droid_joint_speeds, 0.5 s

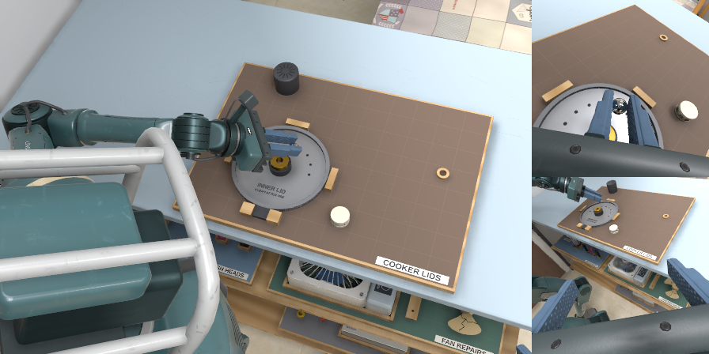R joints -29 54 59 128 -58 86 -42, 301 -320 253, 39 76 -52, 89 -45 1, 110. L joints 35 62 -52 129 -147 45 38, 474 166 104, 71 -43 -57, -51 -86 0, 18. Torso joints 360. Base. Camera 56 -288 1013, 31 42 -85, 68 -72 -10

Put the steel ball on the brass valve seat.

[0.00, 0.00, 0.00, 0.00, 0.00, 0.00, 0.00, 0.00, -0.24, 0.17, 0.02, 0.01, -0.17, -0.24, 0.08, 1.00, 0.000, 0.000, 0.000, 0.000]
